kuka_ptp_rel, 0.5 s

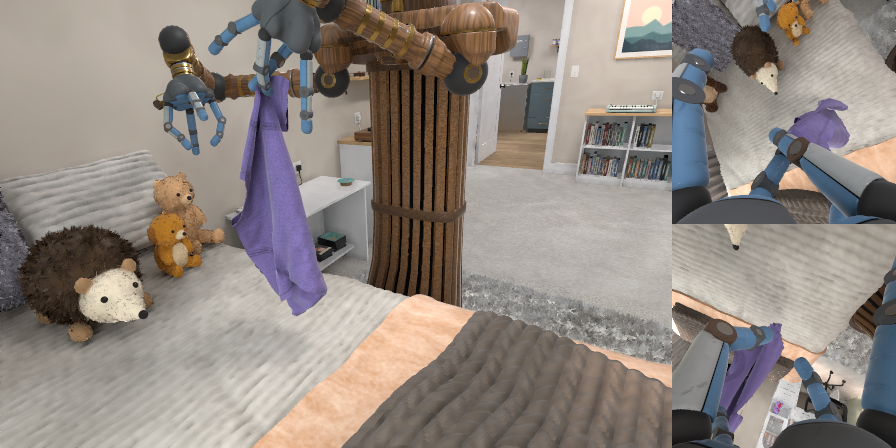R joints 66 88 -70 112 103 -85 -106, 654 -280 448, 19 38 -91, -89 45 0, 46, tips 0 -33 179, 144 0 159, 0 33 179, -146 0 158. L joints -49 117 87 92 -82 -113 -26, 733 54 589, 12 -63 -76, -98 -19 0, 0, tips 0 -15 171, 116 0 177, -20 8 167, -129 0 171. Torso joints 368. Base. Camera 1304 660 618, -74 -56 -37, -59 81 -7

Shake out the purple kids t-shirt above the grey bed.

R: GRIP(46.4)
